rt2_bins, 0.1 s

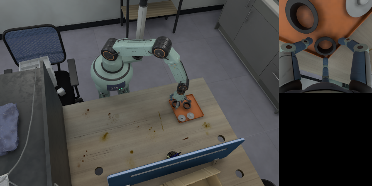R 303 435 789, 0 0 -100, 7 -100 0, 78, tips 0 -47 146, 40 24 146, -41 24 146. Base. Camera 1092 -195 2262, -53 21 -82, 28 96 6

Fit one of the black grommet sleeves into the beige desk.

0 129 128 126 128 128 128 115 128 128 128 128 128 128 128 128 128 128 128 128
